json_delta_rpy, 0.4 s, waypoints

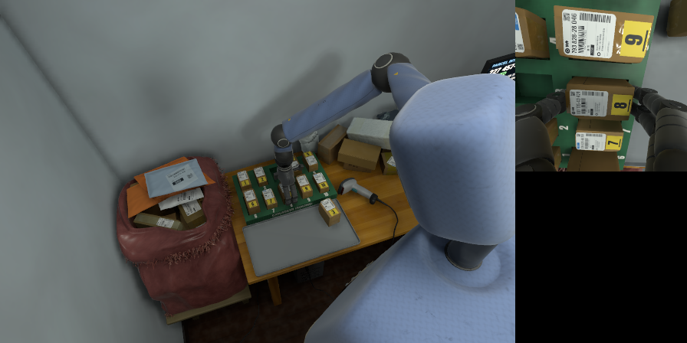R 771 -160 812, 0 0 -100, -97 24 0, 92, tips 0 -61 176, 15 54 178, -15 54 178. Base. Camera 11 277 2034, 59 -24 -77, -50 -86 -11

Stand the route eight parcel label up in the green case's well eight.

{"arm": {"position": {"x": 0.1, "y": -0.2, "z": 0.0}, "rotation": {"roll": -0.7, "pitch": -0.2, "yaw": -0.5}, "grip": 0.70, "thumb": {"thumb_x": 0.0, "thumb_y": -6.1, "thumb_z": -0.1}, "index": {"index_x": 0.0, "index_y": 8.6, "index_z": 0.1}, "middle": {"middle_x": 0.0, "middle_y": 8.6, "middle_z": 0.1}}}
